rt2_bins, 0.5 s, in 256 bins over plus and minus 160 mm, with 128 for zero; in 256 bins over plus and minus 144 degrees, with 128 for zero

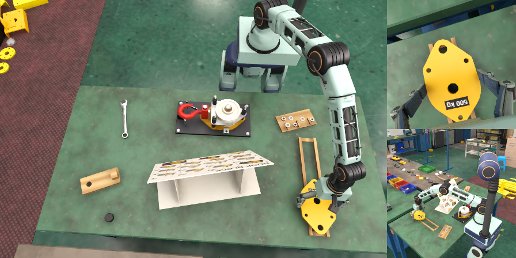R 702 222 24, 20 1 -98, 0 -100 -1, 130. Base. Camera 920 -227 1096, -44 -5 -90, -7 100 -2

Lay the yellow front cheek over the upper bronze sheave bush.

0 128 128 138 128 128 128 30 128 128 128
